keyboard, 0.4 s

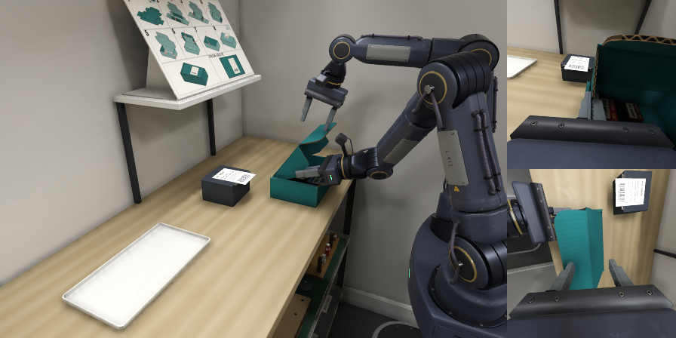R 183 299 987, -26 96 12, -86 -29 43, 64. L 134 429 899, -86 31 40, 41 -3 91, 2. Base. Camera 528, -1 42 91, 100 1 0

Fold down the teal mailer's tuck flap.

R> a3 f36 w2 i1 j2 L> x1
